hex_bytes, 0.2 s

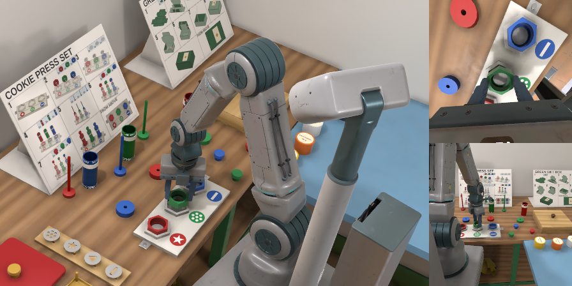R 85 1310 1296, 0 100 1, 100 0 2, 49. Base. Camera 1367, 9 65 75, 99 -13 0

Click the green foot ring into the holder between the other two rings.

7ED7FB844800800800AC0800800800
